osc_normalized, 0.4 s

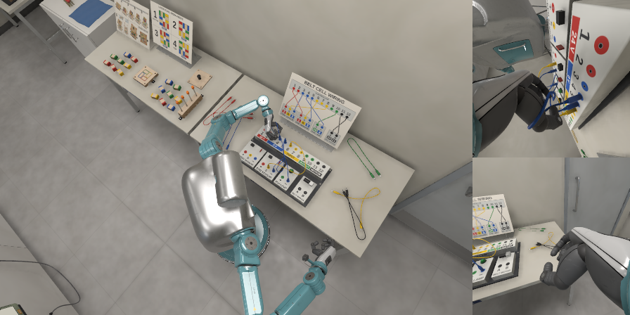R 380 -321 1059, 6 71 -70, 100 -8 0, 9, tips 17 30 106, 18 64 108, 6 44 74. L 466 300 936, 55 -65 -52, 76 64 -1, 11, tips 16 -29 106, 17 -65 108, 7 -43 75. Base. Camera 134 -380 2387, 3 41 -91, 93 -35 -13

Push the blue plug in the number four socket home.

[0.000, 0.000, 0.000, 0.000, 0.000, 0.000, 0.81, 0.000, 0.000, 0.000, 0.000, 0.000, 0.000, 0.000, 0.000, 0.000, -0.020, -0.030, -0.050, 0.000, 0.000, 0.000, 0.82, 0.009, -0.007, 0.002, 0.000, 0.000, 0.000, 0.000, 0.000, 0.000, 0.000, 0.000, 0.000]
